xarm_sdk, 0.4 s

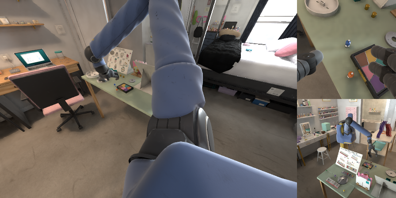R 731 -677 950, 44 -58 -68, -72 -69 12, 79, tips 0 -51 176, 15 50 178, -15 51 178. Base. Head -66 39. Camera 90 -86 1375, 32 -71 -63, -91 -41 0
arm.set_servo_cartesian([731.1, -676.8, 949.9, 169.8, -45.9, -38.8])
arm.set_gripper_position(443)
arm.move_thumb(0.0, -51.3, 176.1)
arm.move_index(15.2, 50.4, 178.1)
arm.move_middle(-15.2, 50.6, 177.8)
base.move(0.0, 0.0, 0.0)
head.move(-65.9, 39.0)

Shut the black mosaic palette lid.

arm.set_servo_cartesian([729.9, -676.0, 951.7, 169.7, -46.0, -38.8])
arm.move_thumb(0.0, -51.6, 176.2)
arm.move_index(15.2, 50.9, 178.3)
arm.move_middle(-15.2, 50.7, 177.7)
base.move(0.0, 0.1, 0.0)
